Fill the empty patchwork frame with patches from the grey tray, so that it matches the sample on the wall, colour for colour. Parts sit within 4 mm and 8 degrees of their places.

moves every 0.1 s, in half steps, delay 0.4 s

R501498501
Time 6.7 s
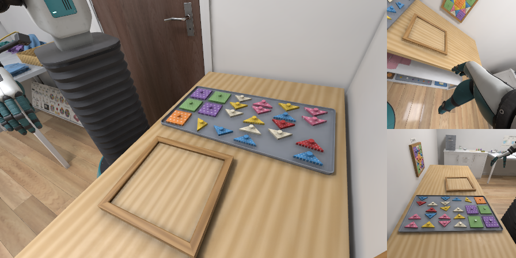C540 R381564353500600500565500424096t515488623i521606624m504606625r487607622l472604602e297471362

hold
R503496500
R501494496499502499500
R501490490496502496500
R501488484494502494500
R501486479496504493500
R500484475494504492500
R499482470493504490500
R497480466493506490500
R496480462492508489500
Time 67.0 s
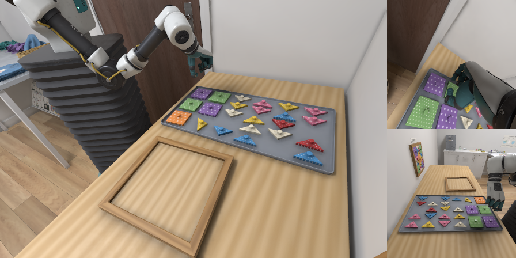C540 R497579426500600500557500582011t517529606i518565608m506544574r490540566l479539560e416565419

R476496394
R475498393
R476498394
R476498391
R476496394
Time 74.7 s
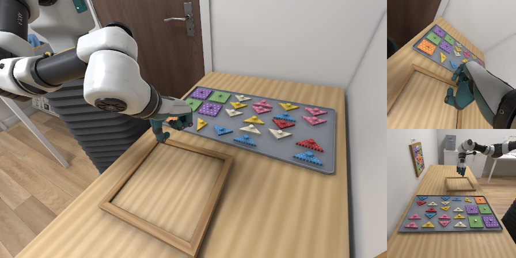C540 R479577338500600500557500582011t517529606i518565608m506544574r490540566l479539560e395530348

R517498593
R520500605
R523502610
R521504609
R521504606
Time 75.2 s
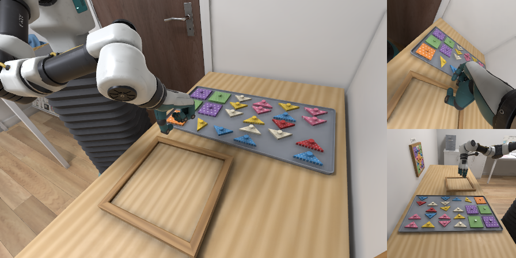C540 R481577347500600500557500582011t517529606i518565608m506544574r490540566l479539560e394532348

R521506609
R521510609
R521512609
R521512606
R520516607
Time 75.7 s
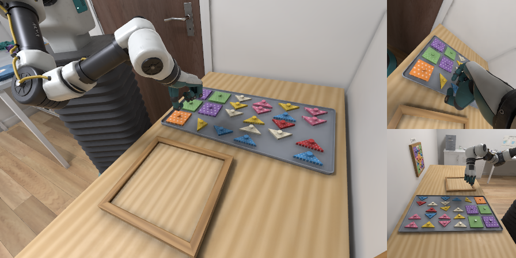C540 R486578374500600500557500582011t517529606i518565608m506544574r490540566l479539560e397546359

R518520606
R520522607
R520524602
R518532603
R518538600
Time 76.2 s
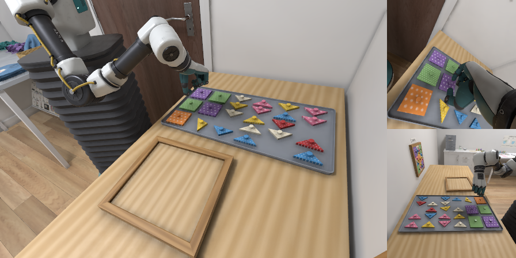C540 R492583401500600500558500582011t517529606i518565608m506544574r490540566l479539560e406561384

R516544589
R513546572
R508546551
R503540528
R501528513
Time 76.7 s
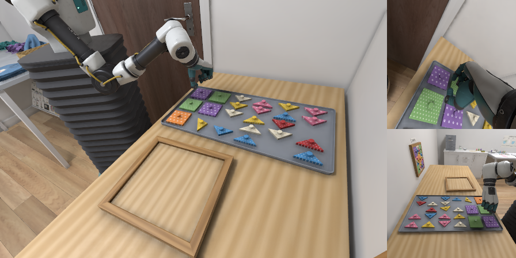C540 R497591426499600500557500582011t517529606i518565608m506544574r490540566l479539560e412567414

R499512504
hold
hold
hold
R499494501
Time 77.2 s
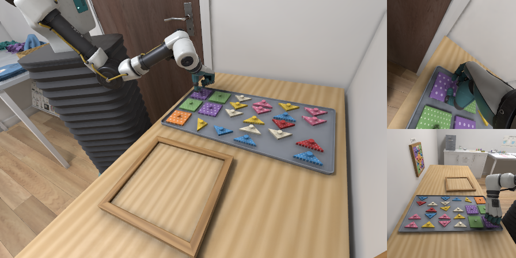C540 R499602435499600500557500582011t517529606i518565608m506544574r490540566l479539560e411567425

R499486501
R499464501
R499444501
R499430496
R496426487
R492422463
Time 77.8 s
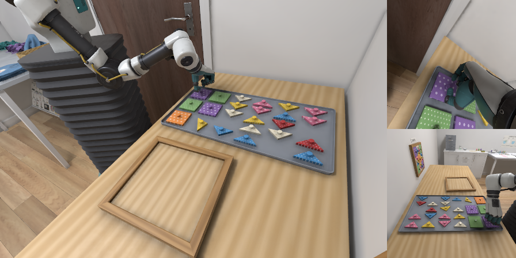C540 R499601435500600500557500582011t517529606i518565608m506544574r490540566l479539560e411567426

R486424441
R482440417
R479462405
R476482394
R475492393
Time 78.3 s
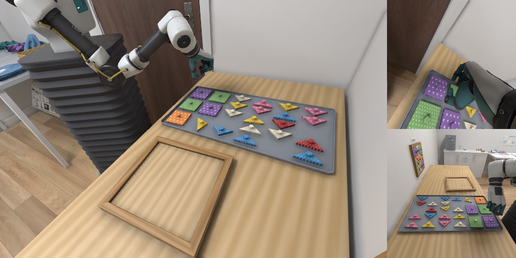C540 R498583430500600500557500582011t517529606i518565608m506544574r490540566l479539560e415566423

R475498393
R476498394
R476498394
R476496394
R475496393
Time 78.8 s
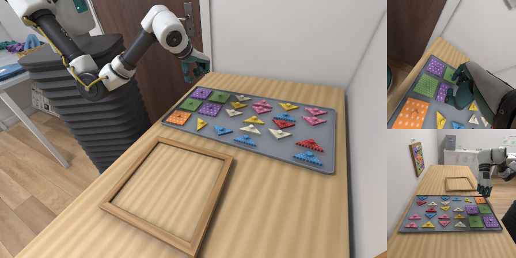C540 R493577405500600500557500582011t517529606i518565608m506544574r490540566l479539560e412563394

R476496394
R476498394
R476498391
R475496393
R476496394
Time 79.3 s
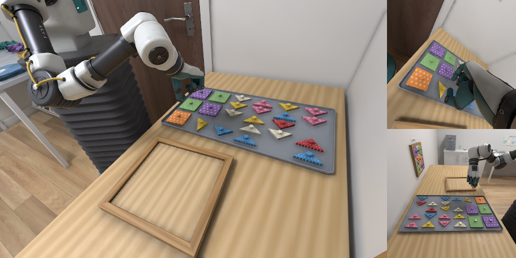C540 R487577377500600500557500582011t517529606i518565608m506544574r490540566l479539560e400550365

R479496405
R482496419
R484496439
R489496458
R493496479
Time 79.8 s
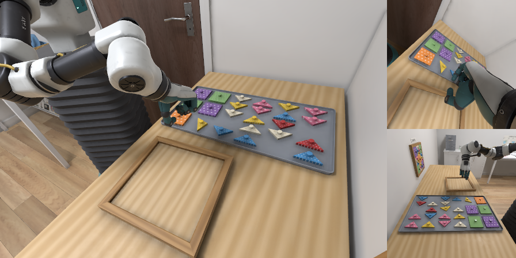C540 R481577350500600500557500582011t517529606i518565608m506544574r490540566l479539560e394535350

hold
hold
hold
R504498530
R510498561
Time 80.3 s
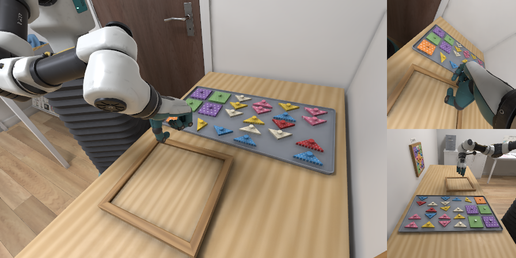C540 R479577337500600500557500582011t517529606i518565608m506544574r490540566l479539560e395530347

R516498589
R518498600
R521502606
R523504610
R521504609
R521504609
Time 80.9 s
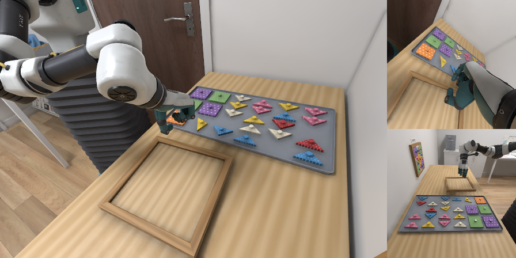C540 R481577347500600500557500582011t517529606i518565608m506544574r490540566l479539560e393533349

R521508606
R521510609
R520512607
R521514606
R520518607
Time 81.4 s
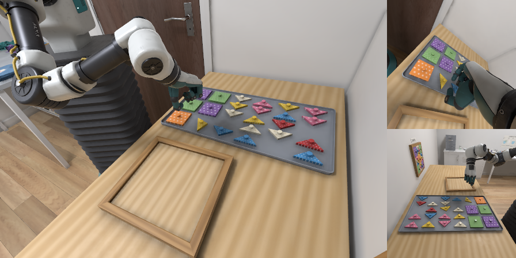C540 R486579374500600500557500582011t517529606i518565608m506544574r490540566l479539560e398547361

R520520607
R518524603
R518528603
R518534600
R520540596
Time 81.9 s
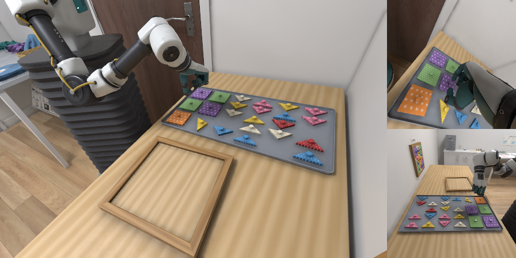C540 R492583401500600500558500582011t517529606i518565608m506544574r490540566l479539560e407563387

R516546581
R511546562
R504542538
R501536521
R499520510
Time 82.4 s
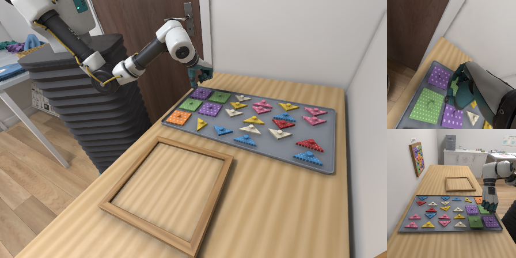C540 R497592426499600500557500582011t517529606i518565608m506544574r490540566l479539560e412567417

R499506504
hold
hold
R499494501
R499486501
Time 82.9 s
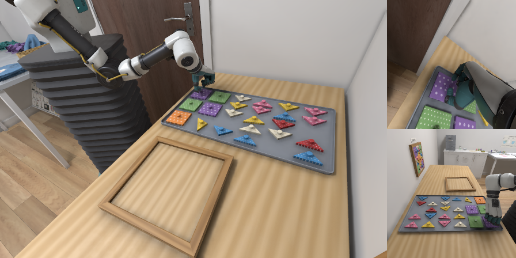C540 R499602435499600500557500582011t517529606i518565608m506544574r490540566l479539560e411567426

R499466501
R499444501
R497430494
R494424486
R492422463
R487422442
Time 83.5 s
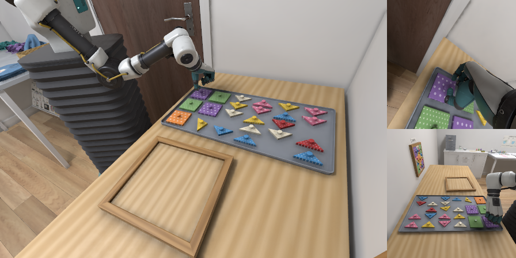C540 R499598435500600500557500582011t517529606i518565608m506544574r490540566l479539560e412567426

R482442417
R477462404
R476482394
R476492394
R475498393500500500500
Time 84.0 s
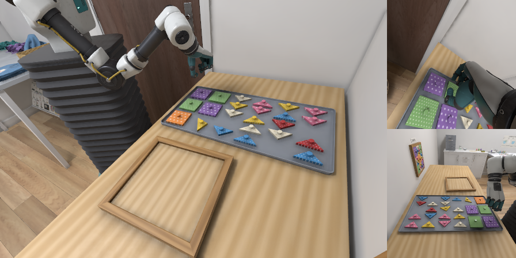C540 R497580426500600500557500582011t517529606i518565608m506544574r490540566l479539560e416565419

R475498393
R476498394
R476496394
R477496393
R476496394
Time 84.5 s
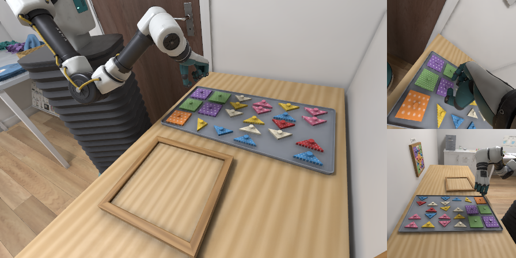C540 R492577399500600500557500582011t517529606i518565608m506544574r490540566l479539560e409561387

R475498393
R475496393
R476496394
R477496395
R479496405
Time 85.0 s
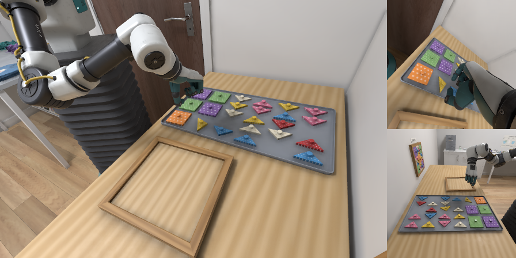C540 R486577372500600500557500582011t517529606i518565608m506544574r490540566l479539560e398547361

R480496418
R484496439
R489498458
R494498480
R497496494
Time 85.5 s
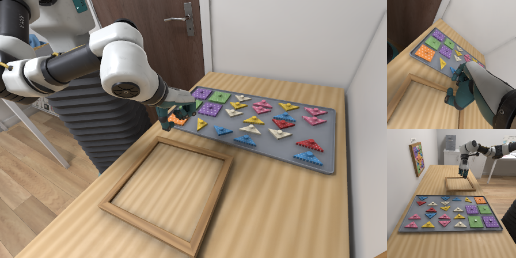C540 R480577346500600500557500582011t517529606i518565608m506544574r490540566l479539560e393533349

hold
hold
R504498530
R508498559
R516498586
R518498600
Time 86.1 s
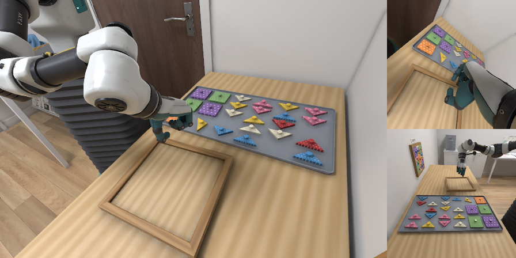C540 R479577338500600500557500582011t517529606i518565608m506544574r490540566l479539560e395530347

R521500609
R521502609
R521506609
R521506609
R521508609
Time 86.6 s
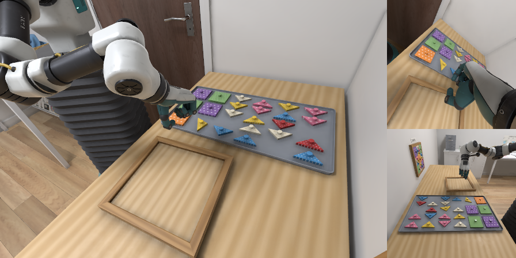C540 R482577352500600500557500582011t517529606i518565608m506544574r490540566l479539560e394535350

R521510606
R520514607
R520514607
R520516607
R520520607
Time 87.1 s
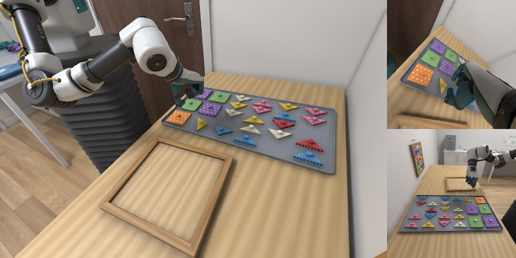C540 R487579379500600500557500582011t517529606i518565608m506544574r490540566l479539560e400551365

R521524606
R520528602
R518534600
R517542596
R514546582
